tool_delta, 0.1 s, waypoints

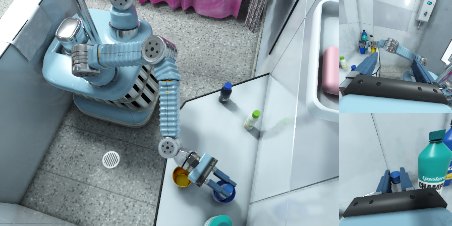R 155 781 101, 80 5 -60, -60 1 -80, 27. L 51 589 805, -44 7 -89, -90 0 44, 94. Camera 955, -3 91 42, 100 3 0

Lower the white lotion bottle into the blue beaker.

R491500501500499500473 L500500500500500500500
